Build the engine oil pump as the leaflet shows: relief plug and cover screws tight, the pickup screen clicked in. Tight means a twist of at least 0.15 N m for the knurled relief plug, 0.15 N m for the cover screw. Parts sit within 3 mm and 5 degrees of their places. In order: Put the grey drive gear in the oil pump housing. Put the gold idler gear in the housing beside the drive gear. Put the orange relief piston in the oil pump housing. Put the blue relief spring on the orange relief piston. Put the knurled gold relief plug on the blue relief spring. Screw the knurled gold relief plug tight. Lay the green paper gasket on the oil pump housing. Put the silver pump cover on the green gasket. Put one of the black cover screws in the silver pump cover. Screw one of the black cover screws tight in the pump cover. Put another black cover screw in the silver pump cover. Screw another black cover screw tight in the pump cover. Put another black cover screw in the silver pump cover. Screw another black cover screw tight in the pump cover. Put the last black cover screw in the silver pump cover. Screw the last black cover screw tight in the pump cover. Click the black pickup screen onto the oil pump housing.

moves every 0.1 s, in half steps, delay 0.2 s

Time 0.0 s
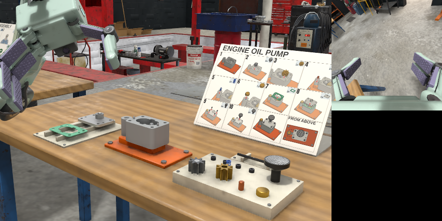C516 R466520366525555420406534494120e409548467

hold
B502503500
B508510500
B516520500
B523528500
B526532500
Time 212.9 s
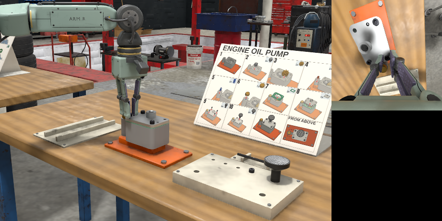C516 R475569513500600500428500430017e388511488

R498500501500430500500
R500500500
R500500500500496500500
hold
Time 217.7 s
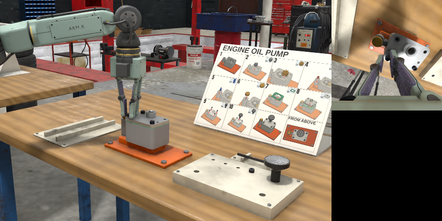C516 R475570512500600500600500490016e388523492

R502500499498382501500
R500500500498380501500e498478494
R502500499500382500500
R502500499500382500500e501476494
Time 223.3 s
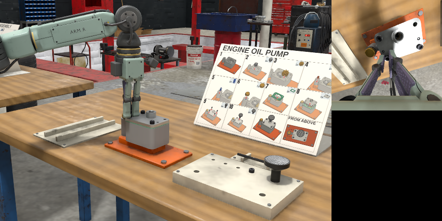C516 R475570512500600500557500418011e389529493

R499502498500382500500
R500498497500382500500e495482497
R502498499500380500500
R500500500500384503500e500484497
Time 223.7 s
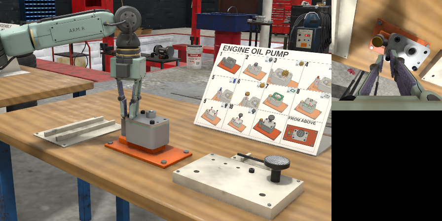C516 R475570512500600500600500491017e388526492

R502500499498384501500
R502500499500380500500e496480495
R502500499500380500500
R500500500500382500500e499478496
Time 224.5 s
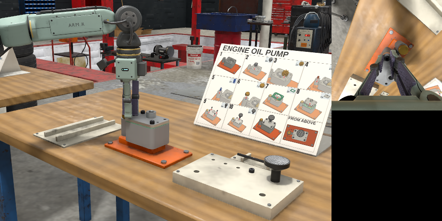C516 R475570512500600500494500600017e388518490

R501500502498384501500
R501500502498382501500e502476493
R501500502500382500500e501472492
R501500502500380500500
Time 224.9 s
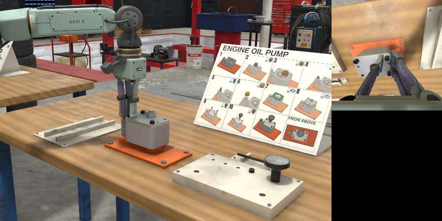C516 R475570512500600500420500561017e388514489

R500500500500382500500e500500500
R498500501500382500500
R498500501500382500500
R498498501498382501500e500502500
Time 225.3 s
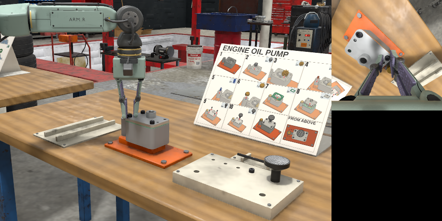C516 R476570512500600500402500478017e388512488

R500498500498380501500
R500500503500382500500
R498500501500392500500e501474492
R498500501500430500500
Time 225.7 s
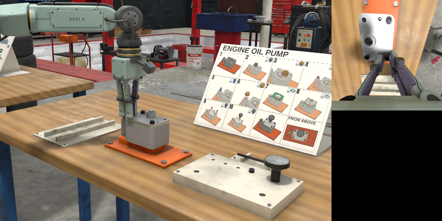C516 R475570513500600500454500411017e388510488

R500500500500472500500
hold
hold
R500500500500544500483
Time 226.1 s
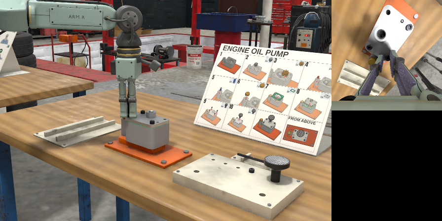C516 R475570513500600500484500401017e388508487

R502500499500588500500e499522508
R502502499500606500500
R500502500502604499500e498522507
R500502500500604500500
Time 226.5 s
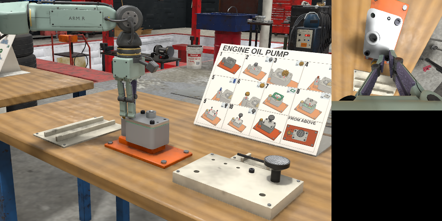C516 R475570512500600500438500422011e388512489

R500502500500606500500e499520506
R500502500500606500500
R500502500502606499500e497520505
R499502498500606497500
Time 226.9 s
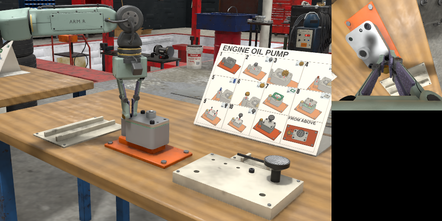C516 R476570512500600500401500488010e389516490

R497502500499608498500e499522506
R497502500500606500500
R497502500500604500500e500514503
R497502500500604500500
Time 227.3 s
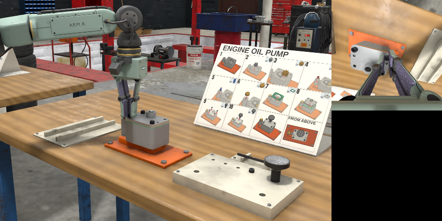C516 R476570512500600500421500561010e388521491

R497502500502604499500e500512503
R498502501502590499500
R498502501500578500500
R498502501500570500500e498508501
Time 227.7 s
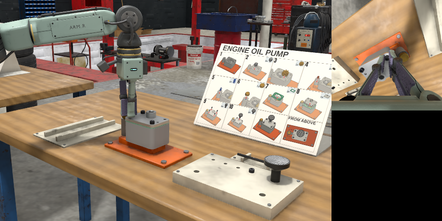C516 R475570512500600500482500598010e388523492

R498502501500568500500
R498502501500568500500
R498502501500568500500
R498502501500568500500e497504500
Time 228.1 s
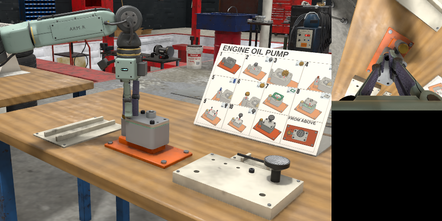C516 R475570512500600500533500595010e389526492

R498502501500568500500
R498502501500568500500
R498502501500568500500
R498502501500570500500e497500500
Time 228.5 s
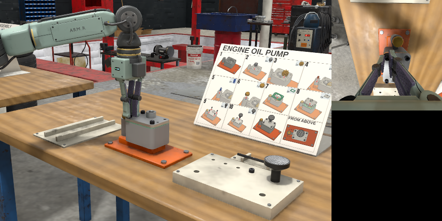C516 R475570512500600500574500567010e389527492

R498502501500568500500e493474495
R498502501499568498500
R498502501500570500500e496494498
R498502501500568500500
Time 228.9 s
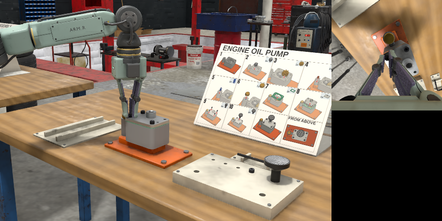C516 R475570512500600500597500523010e389526492

R498502501502568499500
R498502501500568500500e498508501
R498502501500570500500
R498502501500570500500
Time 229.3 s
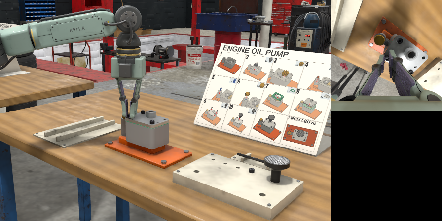C516 R475570512500600500596500473010e389527492

R498502501500568500500e500504500
R500502500500568500500
R500502500500564500500
R500502500500542500500
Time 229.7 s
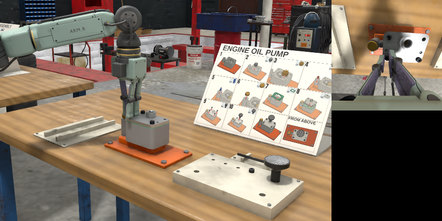C516 R475570512500600500571500429010e389528492

hold
hold
hold
R498502501500454500510e493492498
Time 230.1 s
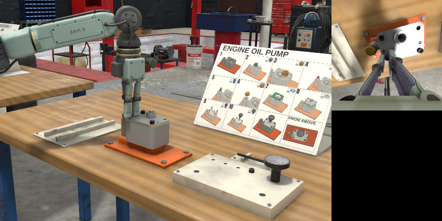C516 R475570512500600500556500417010e389529493

R498502501500408500507
R497502500498388501500e496488498
R500502497498384501500
R502498499500384500500e497482497
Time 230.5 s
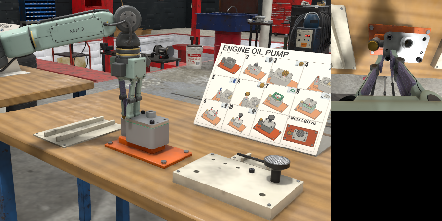C516 R475570512500600500590500456017e389528492

R502500499500386500500
R499500498498388501500e497484497
R499500498498388501500
R500498500500386500500e500482497
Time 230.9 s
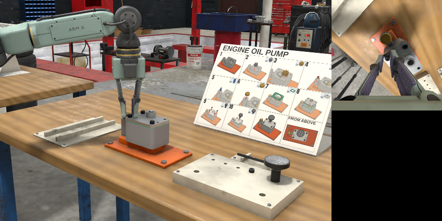C516 R475570512500600500593500538017e388525492

R502500499500388500500
R502500499500388500500e502478496
R502500499498386501500
R503498500498386501500e503476495
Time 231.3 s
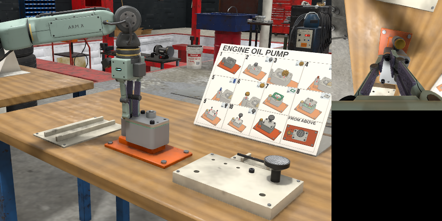C516 R475570512501600500535500594017e388521491

R503500500498386501500
R501500502500386500500e501478494
R500500500500396500500
R500500500500430500500
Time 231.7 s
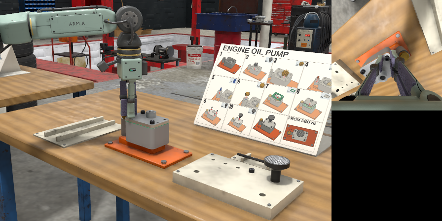C516 R476570512500600500455500589017e388517490

hold
hold
hold
R500500500500530500483e500500500
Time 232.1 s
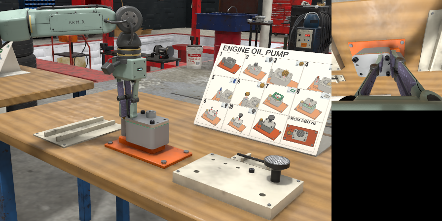C516 R475570512500600500430500571017e388515490

R498500501500558500500
R498500501500570500500
R500500500500570500500e500512503
R500500500500570500500
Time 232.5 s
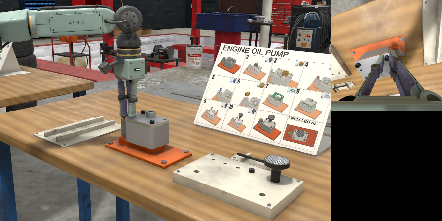C516 R475570512500600500458500591011e388517490

R498500501500572500500
R498500501500572500500e497512503
R498500501502570499500
R498500501502572499500
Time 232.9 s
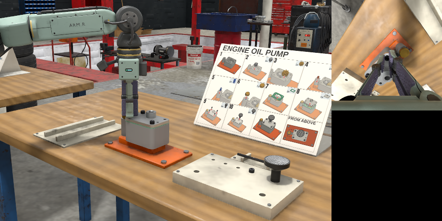C516 R475570512500600500508500600010e388520491

R498500501500572500500e498508501
R498500501500570500500
R498500501500570500500
R498500501500572500500e498508501
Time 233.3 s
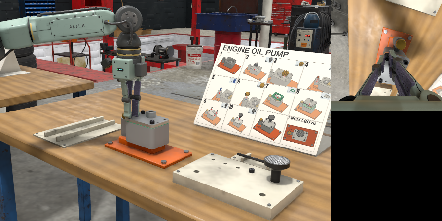C516 R475570512500600500557500582009e388522491

R498502501500570500500
R498502501500570500500
R498502501500570500500e498510501
R498502501500572500500
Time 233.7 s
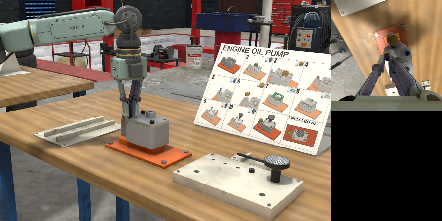C516 R475570512500600500591500542009e388524492

R498502501500572500500
R498502501500572500500e501508502
R498502501500566500500
R498502501500542500500
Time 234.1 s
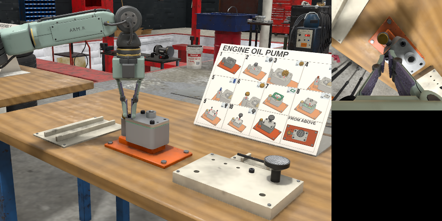C516 R475570512500600500600500491009e389526492

hold
hold
hold
R500500500
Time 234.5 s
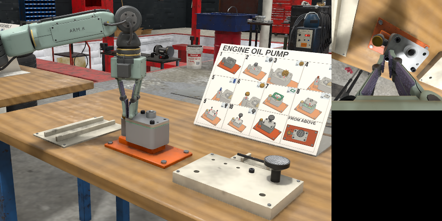C516 R475570512500600500596500473008e389527492

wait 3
R498500501500454500510
R497502500500408500508e496490498
R497502500498388501500
R500502500498384501500e497484497
R503502500498386501500
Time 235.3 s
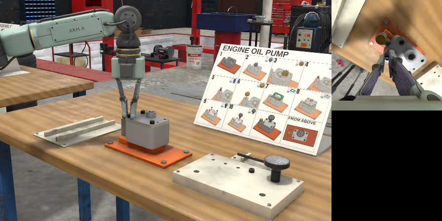C516 R475570512500600500599500515015e388526492

R502500499501388502500e500484497
R502500499501388502500e499480496
R502498499500388500500
R502500499500388500500e499482496
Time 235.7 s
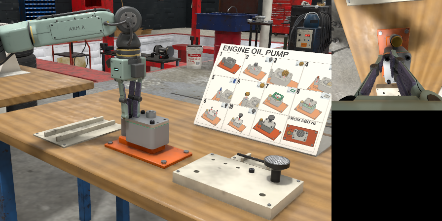C516 R475570512500600500555500584017e388522491

R500500500498388501500
R501498502500388500500e498476494
R503500500500388500500
R500500500500386500500e501476494
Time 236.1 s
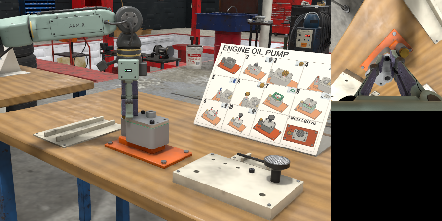C516 R475570512500600500476500597017e388518490

R501500502498388501500
R501498502498388501500e502476493
R501500502500394500500
R500500500500434500500
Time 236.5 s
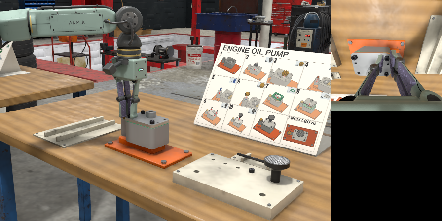C516 R476570512500600500412500548017e389514489

R500500500500476500500
hold
hold
R500500500500530500483e497502500
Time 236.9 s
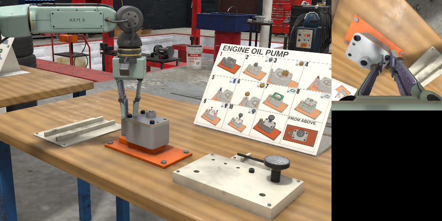C516 R476570512500600500400500509017e389512489

R499500498500560500500
R499500498500572500500
R500500500499572498500e498514504
R498500501499570498500
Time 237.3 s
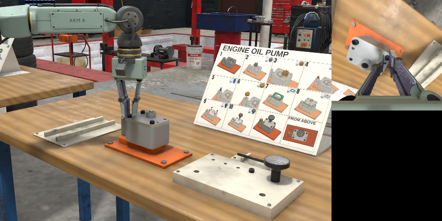C516 R476570512500600500407500536011e388514489

R498502501502570499500
R498502501502570499500e500512503
R498502501500570500500
R498502501500554500500
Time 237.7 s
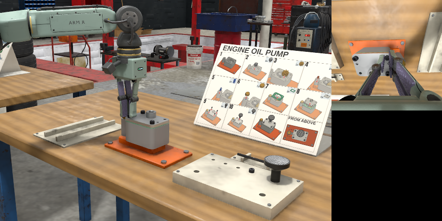C516 R476570512501600500437500578010e388517490

R500500500500480500500e499494498
hold
hold
hold
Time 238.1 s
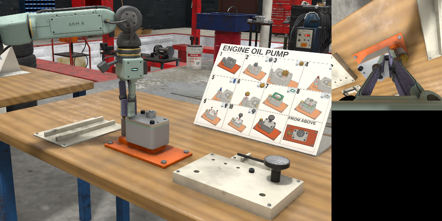C516 R475570512501600500447501585009e388517490

hold
R500500500500500500510
R500500500500500500508
hold
hold
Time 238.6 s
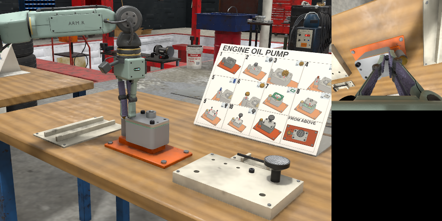C516 R476570512501600500445501584011e388517490

hold
R500500500
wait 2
R500478500
R507458496500498500500
R534452478500486500500
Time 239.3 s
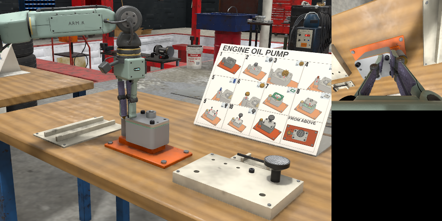C516 R475570512501600500445501584017e388516490

R562462459501474502500e557468494
R587486445501466502500e576476495
R599508438500462500500e586486495
R602520432500458500500
